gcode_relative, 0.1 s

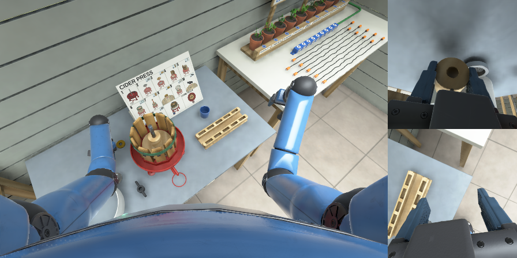R 574 -401 268, 35 -14 -93, -37 -93 0, 80. L 413 410 66, -43 13 -89, -36 -93 4, 49. Base. Camera 96 -2 949, 48 -2 -88, -3 -100 0

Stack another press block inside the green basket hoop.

T2 G91 G1 X3.1 Y-4.5 Z4.3 A-2.9 B-2.4 C-1.1 S39.5
